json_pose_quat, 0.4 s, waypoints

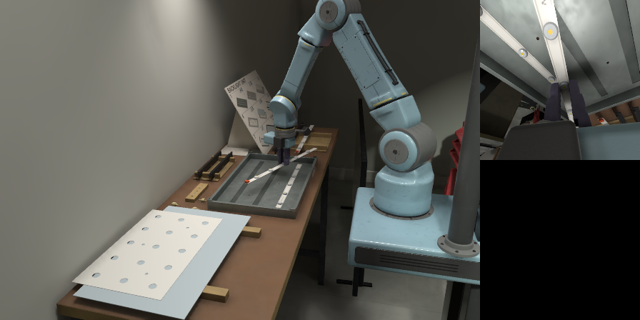R 423 -177 63, -1 -1 -100, 90 -43 0, 13. Base. Camera 138 1160 583, 29 -89 -35, -95 -30 -3
{"arm": {"position": [0.423, -0.177, 0.063], "rotation": [0.004, 0.845, 0.535, -0.006], "gripper": 0.013}, "base": [0.000, 0.000, 0.000]}

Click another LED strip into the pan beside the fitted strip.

{"arm": {"position": [0.456, -0.117, 0.050], "rotation": [0.003, 0.713, 0.701, -0.004], "gripper": 0.000}}
